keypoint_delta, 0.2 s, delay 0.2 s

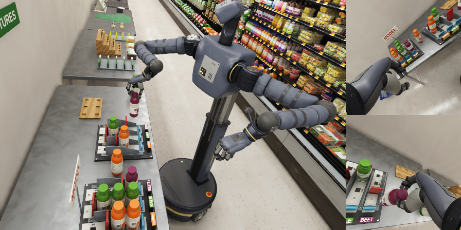R -117 671 1074, 1 100 -1, -99 1 17, 32, tips 15 22 124, 24 69 125, 6 69 125, -10 43 56, -22 42 51. L 301 603 589, 1 100 0, 99 -1 16, 18, tips 15 -30 124, 24 -64 125, 6 -63 125, -10 -41 66, -21 -39 59. Base. Camera 921, 9 59 80, 99 -16 0

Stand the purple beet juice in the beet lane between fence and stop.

R519510449483499499515499504t503530490i498485496m499485494r500500500l501499501 L501500500504500500495501499t500501500i500500500m500500500r500500500l500500500
